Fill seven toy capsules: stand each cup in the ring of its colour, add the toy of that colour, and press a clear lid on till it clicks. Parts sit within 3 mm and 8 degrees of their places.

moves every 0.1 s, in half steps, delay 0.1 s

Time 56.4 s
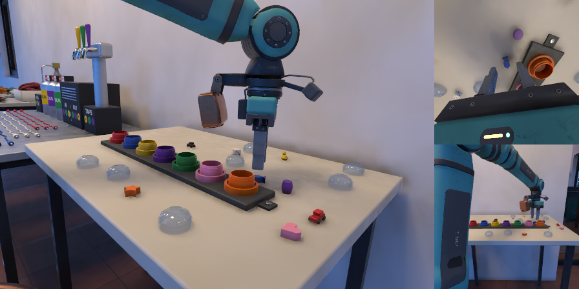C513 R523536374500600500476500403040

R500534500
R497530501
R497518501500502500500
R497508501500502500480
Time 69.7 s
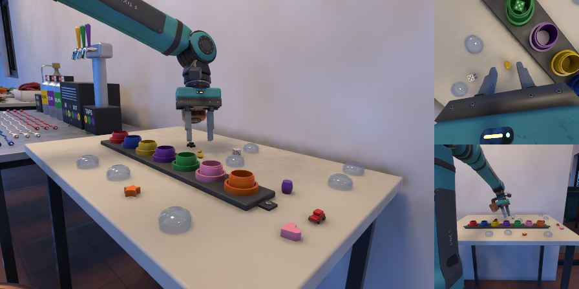C513 R491533413508592462402500480042

R498494492476524496500
R498504492484516499500
R498510492
R497510493
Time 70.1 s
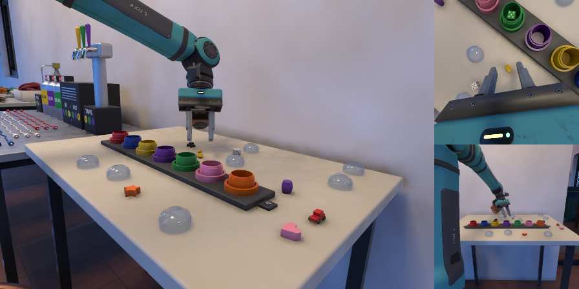C513 R492534411504588452400500491042

hold
hold
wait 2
R500500500500496500485
R500502500498490499500
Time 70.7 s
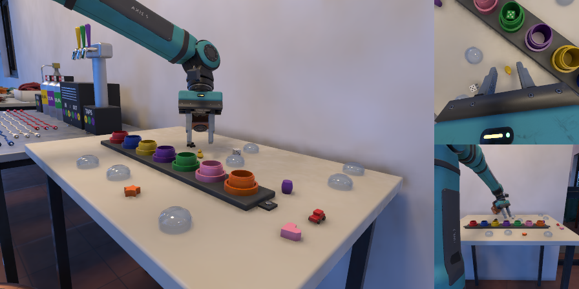C513 R491535411504588452400500491042

R500508500498482499500
R499514502501474498500
R499516502501470498500
R499514502500470500500
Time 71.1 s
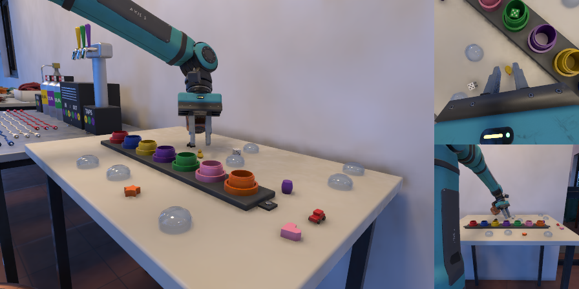C513 R492537411510587452402500480027

R497514501500478500500
R498514499
hold
R498504499500498500481
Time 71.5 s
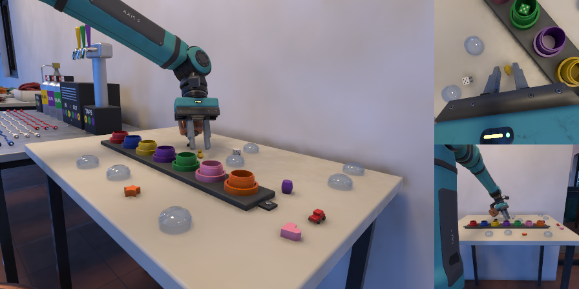C513 R492540411515587454405500469027

hold
R498500499
hold
R498498499
R498484499500500500497
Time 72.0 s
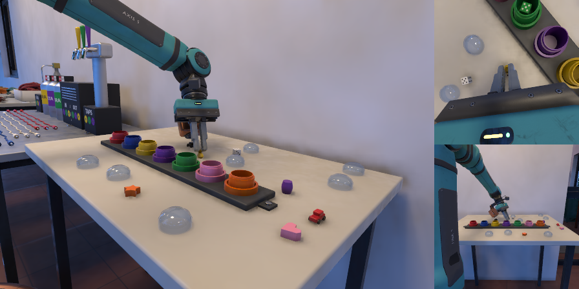C513 R492540411516587454405500468009

R493466500
R473440497
R446422495
R412430492
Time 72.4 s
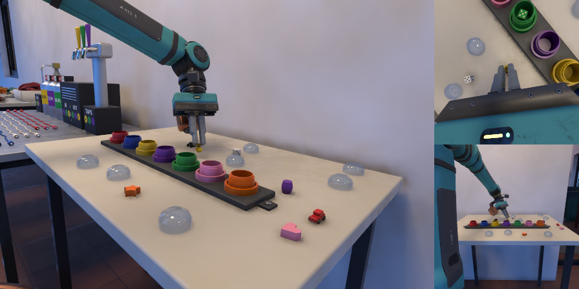C513 R490535411515587454405500468008

R387452489
R378478488
R384494487
R401508489
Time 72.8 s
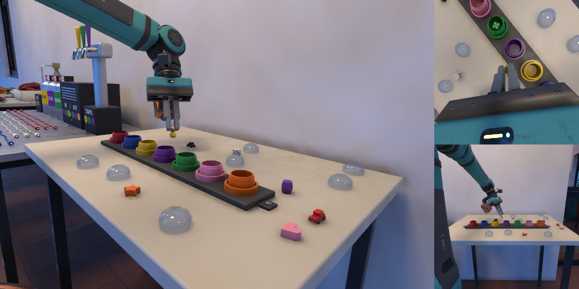C513 R470527409516587454405500468008

R421520493
R450532496
R473538497
R491534499
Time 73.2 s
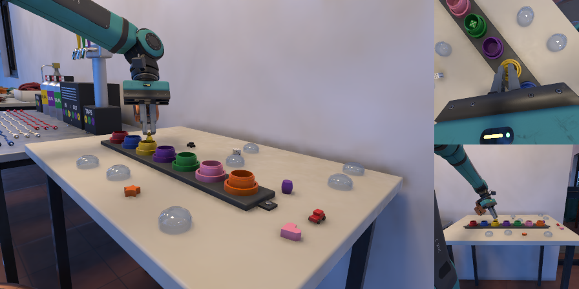C513 R460531408516587454405500468008

R497524498
R498512499
hold
hold
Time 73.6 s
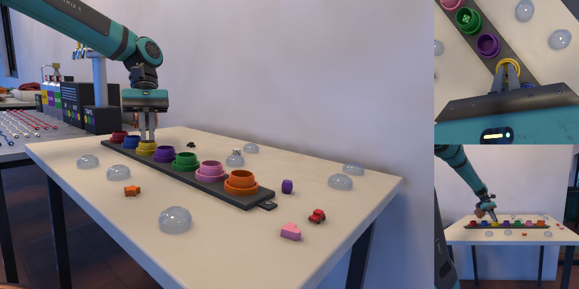C513 R460535408516587454405500468008

R498498499500500500504
R498498499
R498496499
R498490499
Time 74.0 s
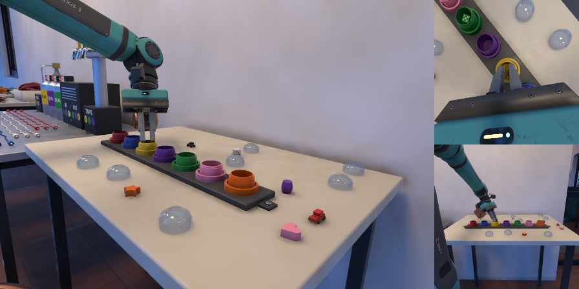C513 R460535408516587454405500468012

R498484499
R498484499
R498488499500500500530
hold
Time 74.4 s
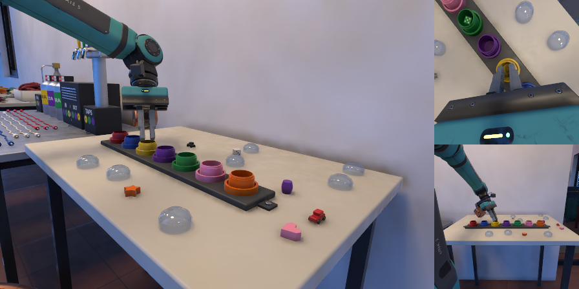C513 R459533408516587454405500468025

hold
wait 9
R501500498
hold
hold
